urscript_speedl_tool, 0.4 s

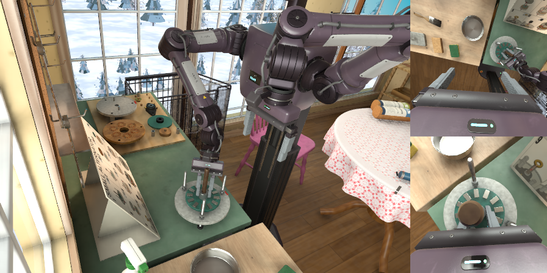R 77 751 721, -5 87 -50, -100 0 10, 31. L 191 403 573, 0 100 0, -60 0 80, 110. Base. Camera 836, 6 57 82, 99 -11 0

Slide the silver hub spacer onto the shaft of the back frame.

speedl(in_tool([0.000, 0.000, 0.000, 0.00, 0.00, 0.00]), a=5) # right
rq_move(148) # right
speedl(in_tool([0.000, 0.000, 0.000, 0.00, 0.00, 0.00]), a=5) # left
rq_move(0) # left
set_base([0.000, 0.000, 0.000])
